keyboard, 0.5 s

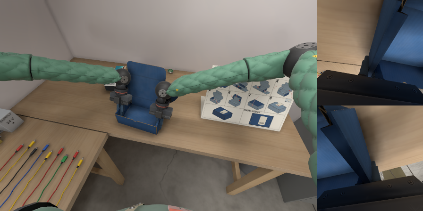R 1 632 411, -13 92 -37, 94 0 -34, 9. L -217 614 485, -15 90 -41, 94 0 -35, 10. Base. Head 2 48. Camera 657, 0 75 66, 100 0 0

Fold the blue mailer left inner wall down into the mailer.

R> x9 L> d1 f16 x3
